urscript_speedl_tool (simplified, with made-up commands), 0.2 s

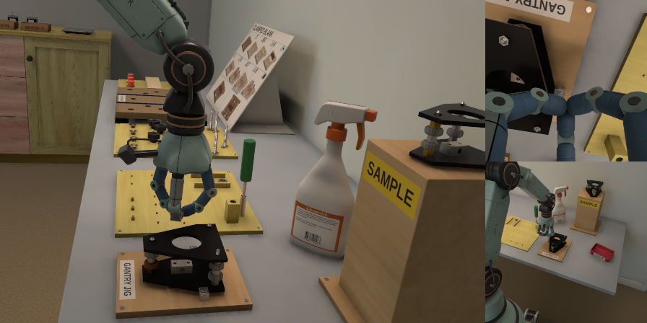R -68 364 704, 0 100 0, 7 0 100, 2, tips 0 -8 132, 8 5 132, -8 5 132. Base. Camera 440, 3 34 94, 99 -10 0

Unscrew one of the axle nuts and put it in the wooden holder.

speedl(in_tool([0.073, 0.074, 0.040, 0.01, -0.02, 1.21]), a=5)
rq_move(254)
set_thumb([0.000, 0.000, 0.000])
set_index([0.000, 0.000, 0.000])
set_middle([0.000, 0.000, 0.000])
set_base([0.000, 0.000, 0.00])
